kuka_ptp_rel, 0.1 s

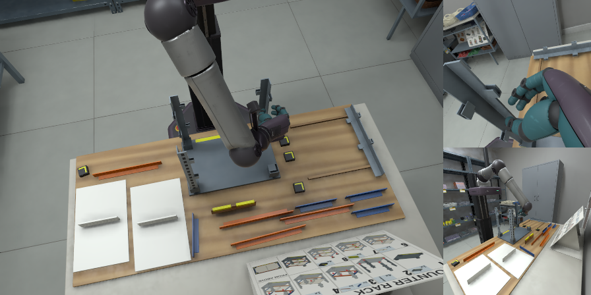R joints 12 89 27 65 11 75 -71, 405 154 178, -84 0 -54, 6 99 -9, 16, tips 15 31 125, 24 62 125, 6 62 125, -10 40 65, -22 40 58. Torso joints 974. Base. Camera 933 -48 992, -47 4 -88, 19 98 -5

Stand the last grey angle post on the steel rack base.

PTP_REL {A1 0.29, A2 -2.27, A3 0.45, A4 0.97, A5 0.33, A6 0.99, A7 0.97}
